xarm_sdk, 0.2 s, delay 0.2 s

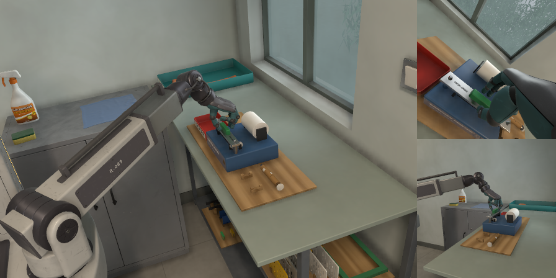R 651 340 131, -1 0 -100, 100 -2 -1, 29, tips 15 26 121, 24 70 123, 6 70 122, -8 30 72, -17 30 63. Camera 218 -816 787, 26 83 -49, 93 -36 -11
arm.set_servo_cartesian([650.8, 340.0, 131.1, -179.6, 0.0, 88.8])
arm.set_gripper_position(266)
arm.move_thumb(14.9, 26.0, 121.4)
arm.move_index(23.5, 69.7, 122.6)
arm.move_middle(6.1, 70.5, 122.4)
arm.move_ring(-8.3, 29.6, 71.6)
arm.move_little(-17.5, 30.2, 63.4)

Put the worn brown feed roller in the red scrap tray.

arm.set_servo_cartesian([657.4, 317.5, 163.4, -179.7, 0.0, 88.8])
arm.set_gripper_position(336)
arm.move_thumb(14.9, 22.1, 121.8)
arm.move_index(23.5, 73.0, 122.6)
arm.move_middle(6.1, 74.5, 122.4)
arm.move_ring(-9.2, 31.5, 77.3)
arm.move_little(-17.2, 31.9, 69.1)
